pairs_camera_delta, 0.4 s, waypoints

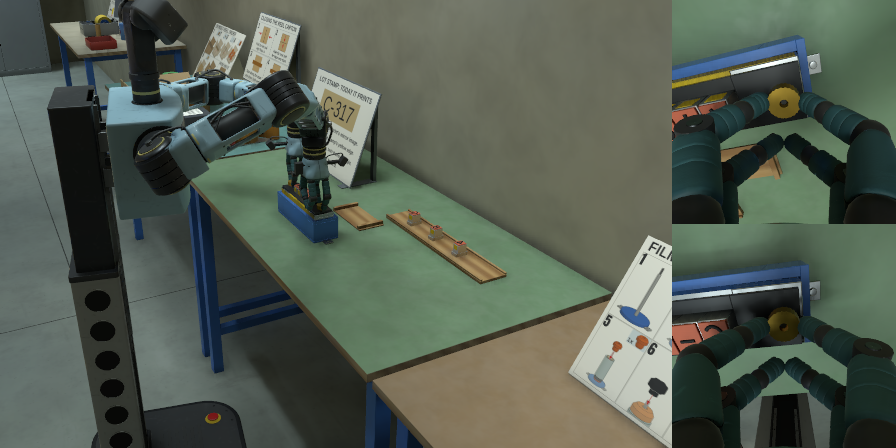R -56 -52 1818, 0 91 42, 37 39 -84, 20, tips 18 -18 131, 19 18 131, -19 8 128, -19 -7 128. L -107 -128 1982, 0 91 42, -25 -41 88, 19, tips 19 18 131, 19 -18 131, -19 -8 127, -19 8 128. Base. Camera 826, 0 -91 -42

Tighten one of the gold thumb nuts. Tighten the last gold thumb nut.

R: position x=-1 y=-1 z=+2 rotation rx=-0.1 ry=+6.3 rz=+3.0 grip=-15 thumb thumb_x=+0 thumb_y=+8 thumb_z=-2 index index_x=+0 index_y=-13 index_z=-5 middle middle_x=+0 middle_y=-3 middle_z=-1 ring ring_x=+0 ring_y=+2 ring_z=-2 | L: position x=+1 y=+1 z=-2 rotation rx=+0.0 ry=+6.2 rz=+2.9 grip=-15 thumb thumb_x=+0 thumb_y=-7 thumb_z=-2 index index_x=+0 index_y=+11 index_z=-4 middle middle_x=+0 middle_y=+0 middle_z=+0 ring ring_x=+0 ring_y=+0 ring_z=+0 | base forward=+0 left=+0 turn_left=+0.0
